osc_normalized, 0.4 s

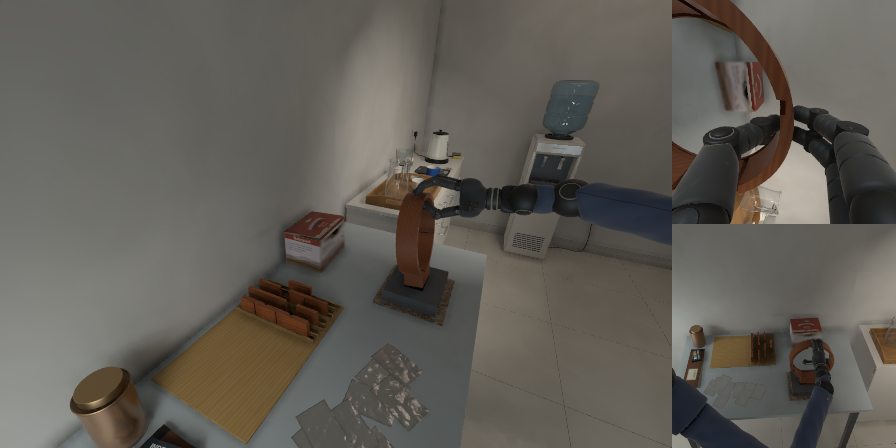R 355 -1013 329, 91 -38 -17, 14 -11 98, 8, tips 0 -13 176, 15 18 178, -15 17 177. Base. Camera 509 -146 657, 11 -89 -45, -99 -12 0

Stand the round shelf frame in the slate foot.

[-0.119, 0.166, -0.051, -0.281, -0.211, 0.001, 1.00, 0.000, 0.000, 0.000, 0.000, -0.016, -0.003, 0.000, 0.000, 0.000, 0.000, 0.000, 0.000]
